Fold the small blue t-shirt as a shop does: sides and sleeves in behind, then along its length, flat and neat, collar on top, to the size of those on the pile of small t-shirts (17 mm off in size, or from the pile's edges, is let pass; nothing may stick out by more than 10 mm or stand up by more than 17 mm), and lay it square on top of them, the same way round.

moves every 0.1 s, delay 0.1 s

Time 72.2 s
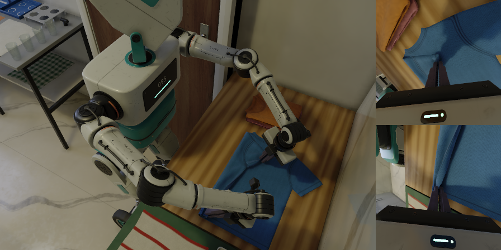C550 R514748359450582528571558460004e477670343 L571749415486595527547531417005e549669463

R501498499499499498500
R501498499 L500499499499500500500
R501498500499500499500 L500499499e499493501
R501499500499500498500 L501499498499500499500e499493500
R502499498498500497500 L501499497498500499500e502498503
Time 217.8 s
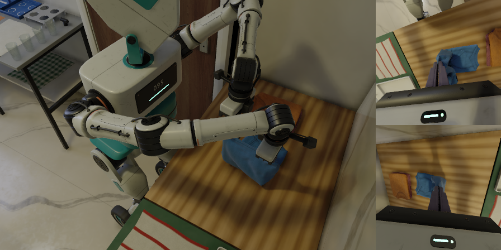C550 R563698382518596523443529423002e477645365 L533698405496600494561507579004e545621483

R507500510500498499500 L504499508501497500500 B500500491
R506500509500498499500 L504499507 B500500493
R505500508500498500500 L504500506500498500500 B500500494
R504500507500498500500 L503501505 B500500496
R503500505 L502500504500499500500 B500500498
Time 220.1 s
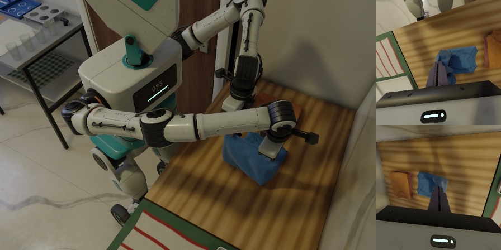C550 R564698384517596524445529422002e479647371 L533698407495600495559507580004e547622484

R493503490 L493504489
R492505488499500501500 L492505488501500499500
R490507485498500501500 L490506486
R488508483498500502500 L488508484
R488509483498500502500 L488509483501500499500e491500479
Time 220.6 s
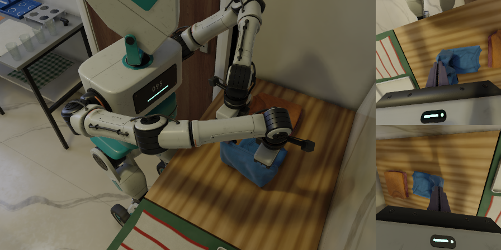C550 R560700378516596521444526421002e475647365 L529700400497600497559504581004e545622475

R487511483498499502500 L488510482e489500477
R487512482498500502500 L487512482
R488513483497500502500 L487513483500500500500
R488514484497500502500 L488514483500500499500
R488515483497500502500 L488515483
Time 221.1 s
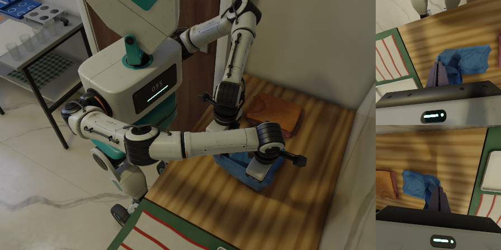C550 R553707369512598517444521420002e470647358 L522706391498600498559502581004e540623463

R488516482497500502500 L488516483500500500500
R489517484497500502500 L488517484
R489518484497500502500 L489518484500500499500e489508480
R489519485497500502500 L489519484500500499500e488508480
R489520485497500502500 L490520485
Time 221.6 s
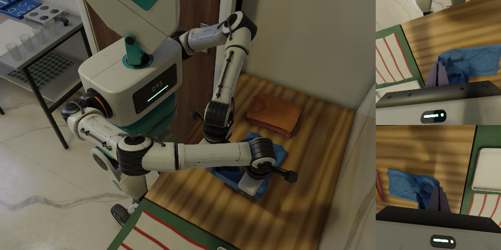C550 R547716360508599512443514419002e466650352 L516716382500600499559501581004e535628452

R490521486497500502500 L490521486500500500500
R491522486497500502500 L491522487
R491522487497500502500 L491522488
R492523488498500502500 L492523489
R492524489497500502500 L492524489e498521486
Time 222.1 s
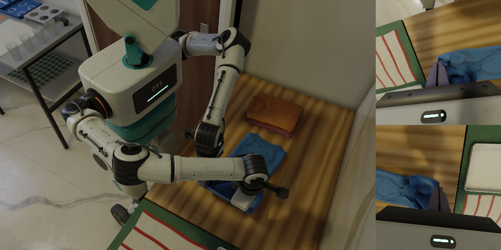C550 R541727352505600506443508418002e463653348 L510727374500600500559500581004e531636442

R493525491 L493525490e500522487
R494525492498500501500 L494525492e501522489
R496523493498500501500 L495523493e502522491
R497522495498500502500 L496522495
R498519496498500501500 L498518496
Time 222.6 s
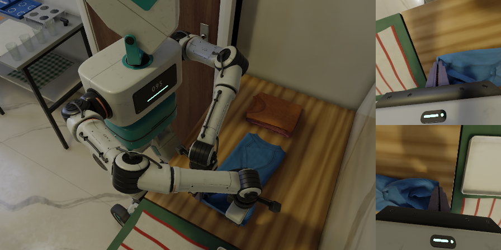C550 R537741347502600502443503418002e462659346 L506741369500600500559500581004e531648435

R498515497498500500500 L498515497e501513496
R498511498 L498512498e503514497
R499508499 L499509499e503510499
R500504500500500501500 Le501504499
R500502500
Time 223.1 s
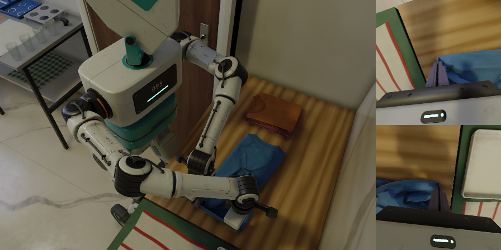C550 R536749346501600500443501418002e463662346 L506749368500600500559500581004e531655433

hold
hold
R500501500 L500502499
R500502499 L499503499
R499503498 L499504499
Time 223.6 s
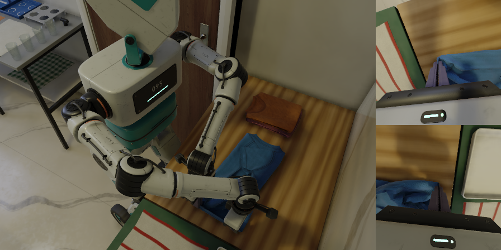C550 R536750346500600500443500418002e464663346 L505749368500600500559500581004e531655433

R499502498500500500520 L499504499
R498501498 L499503499
R498501497
R498501497
R498500497
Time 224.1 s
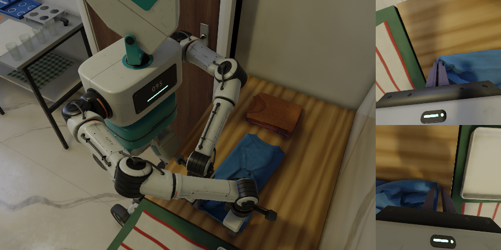C550 R536750344500600500443500418022e463663345 L505750367500600500559500581004e531656433

R498500497
R498500497
R498499498
R498498497
R498497496
